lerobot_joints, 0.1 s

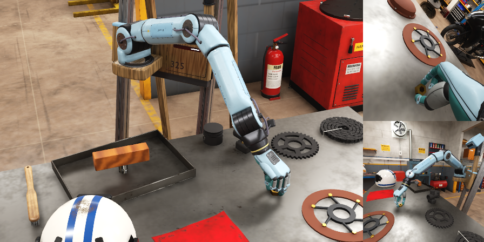R joints -67 64 -17 63 -124 -26 124, 607 672 16, 0 0 -100, 26 97 0, 13, tips 15 28 125, 15 67 126, 6 43 75, -10 41 66, -22 39 59. Torso joints 678. Camera 1825 953 998, -77 -38 -52, -44 90 -1
{"j1.pos": -66.8, "j2.pos": 64.3, "j3.pos": -17.0, "j4.pos": 62.7, "j5.pos": -124.1, "j6.pos": -26.3, "j7.pos": 123.8, "grip.pos": 13, "thumb_x.pos": 15.0, "thumb_y.pos": 27.7, "thumb_z.pos": 124.7, "index_x.pos": 15.2, "index_y.pos": 67.5, "index_z.pos": 125.6, "middle_x.pos": 6.0, "middle_y.pos": 43.4, "middle_z.pos": 74.5, "ring_x.pos": -10.2, "ring_y.pos": 40.7, "ring_z.pos": 66.4, "little_x.pos": -21.6, "little_y.pos": 39.3, "little_z.pos": 59.5, "t1.pos": 677.6}

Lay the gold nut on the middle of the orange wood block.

{"j1.pos": -66.8, "j2.pos": 64.3, "j3.pos": -17.0, "j4.pos": 62.7, "j5.pos": -124.1, "j6.pos": -26.3, "j7.pos": 123.8, "grip.pos": 0, "thumb_x.pos": 15.9, "thumb_y.pos": 37.5, "thumb_z.pos": 122.0, "index_x.pos": 16.1, "index_y.pos": 56.8, "index_z.pos": 123.0, "middle_x.pos": 6.0, "middle_y.pos": 43.4, "middle_z.pos": 72.5, "ring_x.pos": -10.2, "ring_y.pos": 40.7, "ring_z.pos": 64.4, "little_x.pos": -20.6, "little_y.pos": 39.3, "little_z.pos": 58.5, "t1.pos": 677.6}
